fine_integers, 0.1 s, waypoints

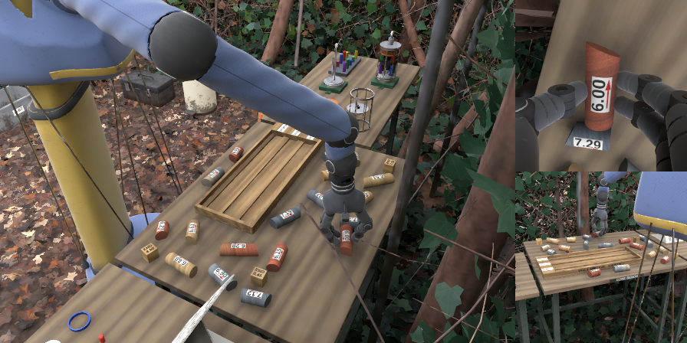R 816 -536 44, 12 -2 -99, -98 14 -12, 28, tips 0 -26 176, 15 25 178, -15 25 178. Base. Camera 606 -1410 953, -3 79 -61, 100 1 -4
81629,-53557,4440,-19977,23110,-1420,2771,0,-2557,17588,1517,2452,17789,-1517,2475,17759,0,0,0

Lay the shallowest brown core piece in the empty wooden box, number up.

81390,-52289,8567,-19875,23198,-1396,1288,0,57,16463,1517,292,17054,-1517,413,17022,35,56,2
